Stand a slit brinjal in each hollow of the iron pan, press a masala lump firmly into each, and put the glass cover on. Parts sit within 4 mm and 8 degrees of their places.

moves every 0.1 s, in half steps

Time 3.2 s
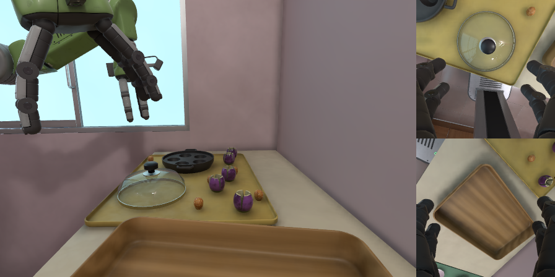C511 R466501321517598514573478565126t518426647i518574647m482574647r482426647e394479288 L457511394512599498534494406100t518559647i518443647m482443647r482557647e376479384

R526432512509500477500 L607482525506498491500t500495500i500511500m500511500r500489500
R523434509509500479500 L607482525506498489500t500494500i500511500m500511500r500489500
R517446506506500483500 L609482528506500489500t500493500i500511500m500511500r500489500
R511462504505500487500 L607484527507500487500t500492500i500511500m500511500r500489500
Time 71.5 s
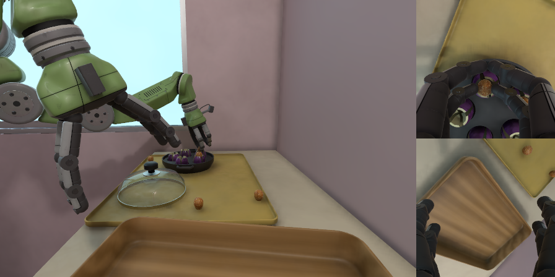C511 R472524323531593520568463564126t518426647i518574647m482574647r482426647e398516289 L496549461531594513538500407003t518511645i518493644m482483646r482516646e415513413

L498504498
L498498498m500498500r500504500
L498492500
L498482500m500499500r500501500
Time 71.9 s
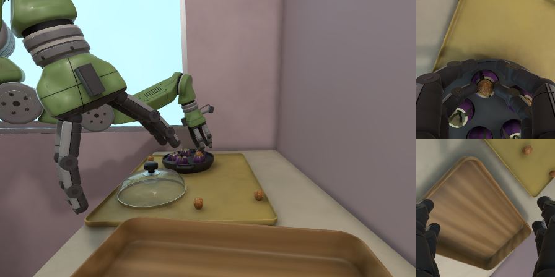C511 R472524323531593520568463564126t518426647i518574647m482574647r482426647e398516289 L496549461531594513538500407022t518519647i518481647m482481646r482520646e415513413

L496478499t500497500i500503500m500503500r500497500
L496480499t500494500i500505500m500505500r500495500
L498484500r500495500
L498490498t500494500i500505500m500505500r500495500
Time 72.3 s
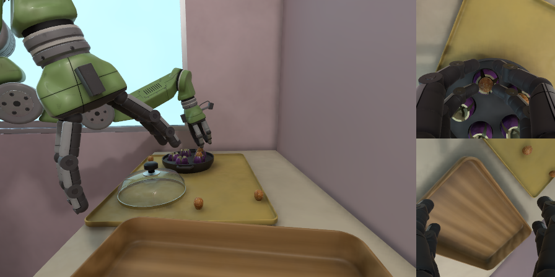C511 R472524323531593520568463564126t518426647i518574647m482574647r482426647e398516289 L496546461531594513538500407013t518514647i518485647m482484646r482516647e416511413

Lt500495500i500505500m500505500r500495500
Lt500495500i500505500m500505500r500495500
Lt500495500i500505500m500505500r500495500
Lt500495500i500505500m500505500r500495500
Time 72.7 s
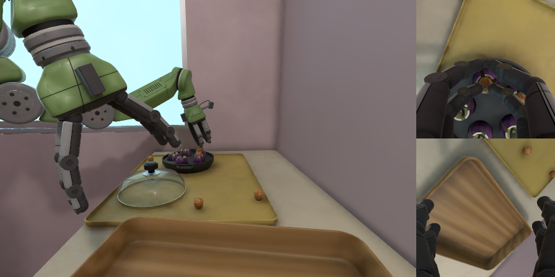C511 R472524323531593520568463564126t518426647i518574647m482574647r482426647e398516289 L496545461531594513538500407003t518509647i518490647m482489647r482511647e416511413

L498502500t500496500i500505500m500505500r500495500
L498508500i500504500m500505500r500495500
L498516500t500492496i500512495m500510495r500489495
L498520498t500494498i500507497m500506498r500494498
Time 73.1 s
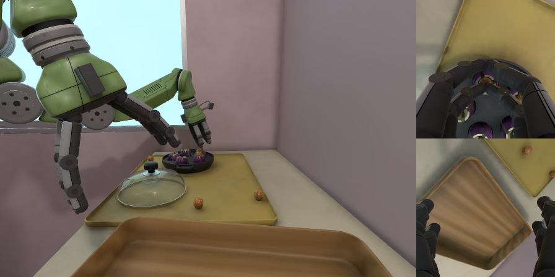C511 R472524323531593520568463564126t518426647i518574647m482574647r482426647e398516289 L496546461531594513537500407000t518505647i518493647m482493647r482507647e416511413

L498528498t500495498
L498534500498500500500m500506498
L498534500t500496498
hold
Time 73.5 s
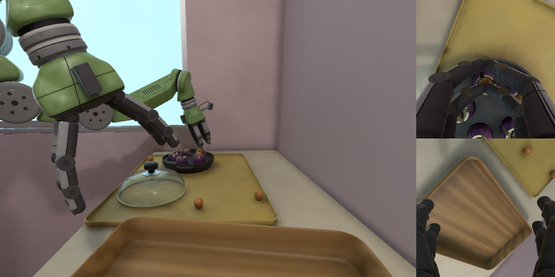C511 R471524323532593520568463563126t518426647i518574647m482574647r482426647e398516289 L496546461532594513538500407000t518505647i518493647m482493646r482507646e415512413

Li500506497
hold
L498530500t500497498i500505497
L498516500t500502498i500500498m500501499r500500499
L500496498t500512499i500490499m500492500r500509500
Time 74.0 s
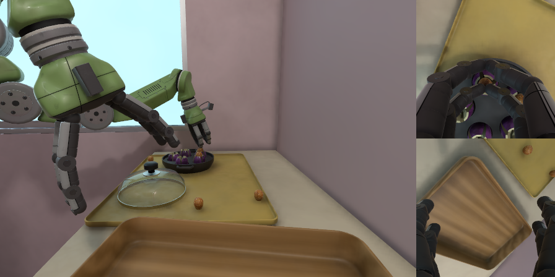C511 R472524323532593520568463563126t518426647i518574647m482574647r482426647e398516289 L496547461531594512537500407000t518507646i518492646m482493646r482507646e416512413

L508470481t500517500i500484500m500485500r500515500
L518446457500504498500t500515501i500485501m500485501r500514501
L528454426500506498500r500509501
L539480406500508498500
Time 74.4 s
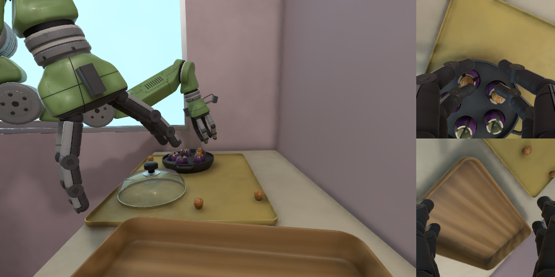C511 R472524324531593520568463564126t518426647i518574647m482574647r482426647e398516289 L500540453532594511535499406029t518523647i518478647m482479646r482521646e418509410

L546500400500508500500i500499500m500499500
L546510401500508500500
L546514401500508498500t500499500i500501500
L546516401500508498500
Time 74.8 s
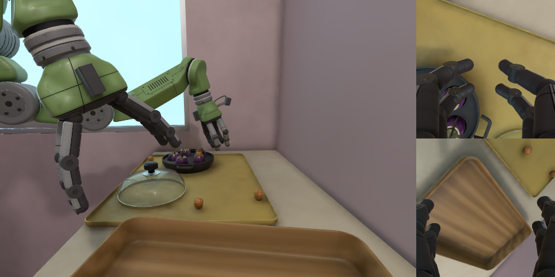C511 R472524323531593520568463564126t518426647i518574647m482574647r482426647e398516289 L511542429533594510529500404030t518523647i518477647m482478647r482522647e422510402

L544514401500508498500
L544514401500508498500
L544516403498508498500
L544516403498508498500
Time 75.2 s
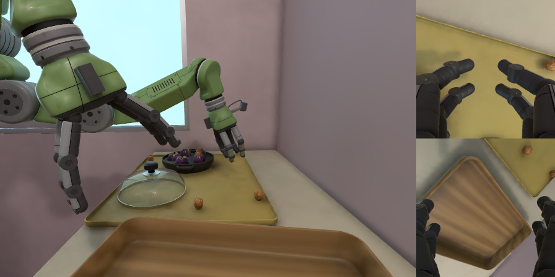C511 R472524323532593520568463564126t518426647i518574647m482574647r482426647e398516289 L521545409534594508524500403029t518523647i518478647m482478647r482522647e427510393

L544516403500508500500
L544514403500510498500
L543510405498510498500
L539508412498508498500
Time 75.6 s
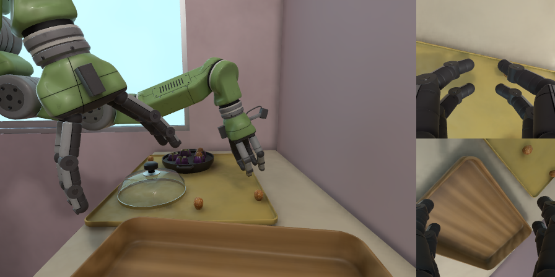C511 R472524323531593520568463563126t518426647i518574647m482574647r482426647e398516289 L531548388534594506518500402029t518523647i518478647m482478647r482522647e433507385

L531502433
L520500453500504498500
L509498477
hold
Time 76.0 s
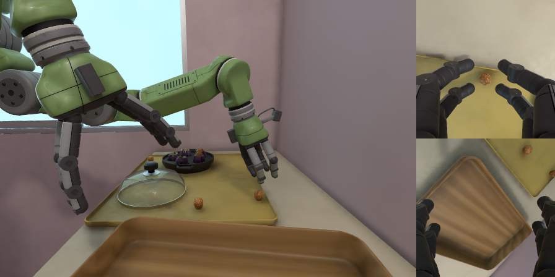C511 R472524323531593520568463563126t518426647i518574647m482574647r482426647e398516289 L535549380535594506515500401029t518523647i518478647m482478647r482522647e437504380

L498498502
hold
hold
hold
L500512500
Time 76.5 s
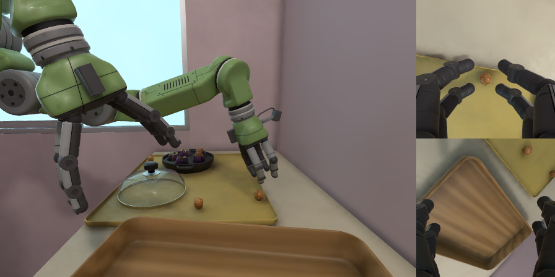C511 R472524323531593520568463563126t518426647i518574647m482574647r482426647e398516289 L535549380535593505515500401029t518523647i518478647m482478647r482522647e437504380

L502526500
L504536501
L503538503
L500534502
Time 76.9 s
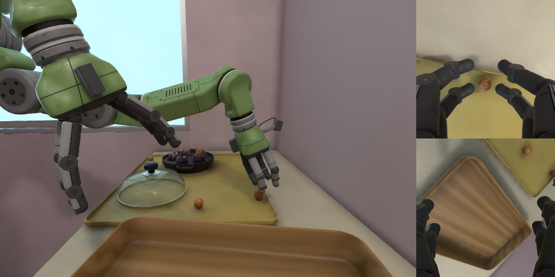C511 R472524323531593520568463563126t518426647i518574647m482574647r482426647e398516289 L536556380535594505515500401029t518523647i518478647m482478647r482522647e437506380

L498522500t500497500i500503500m500503500r500497500
L498512500t500495500i500505500m500508500r500495500
Lt500495500i500505500m500505500r500495500
Lt500495500i500505500m500505500r500495500
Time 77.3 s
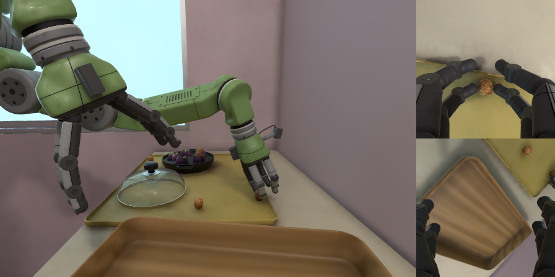C511 R472524323531593520568463563126t518426647i518574647m482574647r482426647e398516289 L536559380535594505515500401022t518519647i518481647m482482647r482519647e437507380

Lt500495500i500505500m500500499r500499500
Lt500498500i500502500m500501500r500498500
Lt500498499i500504498m500506498r500493498
Lt500495497i500508496m500512496r500488495
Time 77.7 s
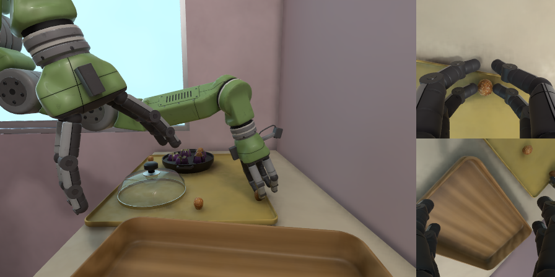C511 R472524323531593520568463563126t518426647i518574647m482574647r482426647e398516289 L536559380535593505515500401013t518514646i518486646m482482647r482517647e437507380

L498496502t500493496i500511495m500515494r500485494
L497482503m500514495
L492464509t500497499i500504499r500487495
L477452532500496500500t500499500
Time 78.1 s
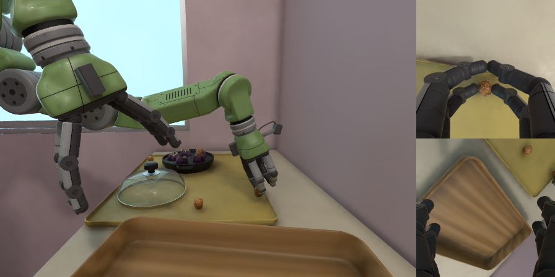C511 R472524323531593520568463563126t518426647i518574647m482574647r482426647e398516289 L536556381535593505515500401000t518508643i518495642m482484646r482516646e437506380

L461450557500492500500
L449454575500492500500
L443464586500492500500
L440472589500490502500
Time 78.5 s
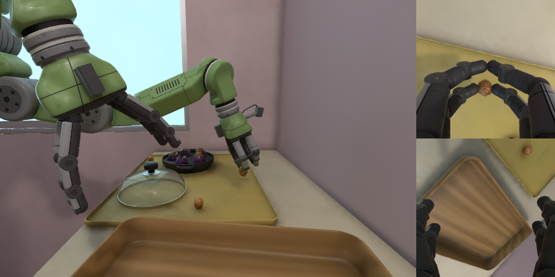C511 R472524323531593520568463563126t518426647i518574647m482574647r482426647e398516289 L526546395536593507521500402000t518508644i518494643m482484646r482516646e430510386

L440476589500490502500
L441480592500490502500
L439482591502490502500
L439484591502490502500
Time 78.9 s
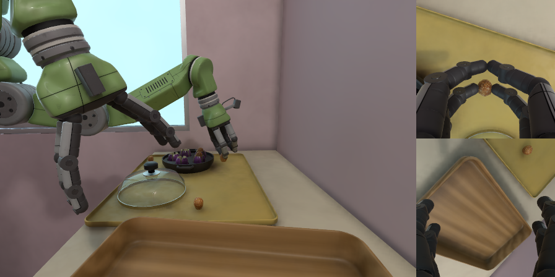C511 R472524323531593520568463563126t518426647i518574647m482574647r482426647e398516289 L514542414535593509528499404000t518508644i518494643m482484646r482516646e422512394

L439486591500490500500
L439490591500488500500
L440492589502488502500
L440494589502490502500
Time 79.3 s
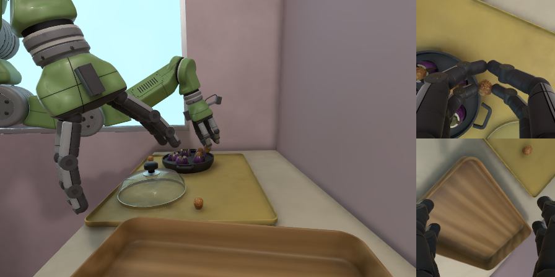C511 R472524323531593520568463564126t518426647i518574647m482574647r482426647e398516289 L501540433534593512535499406000t518508644i518494643m482484646r482516646e415514401

L439496591500490500500
L440500589500490500500
L440500589502490500500
L443508586502490502500
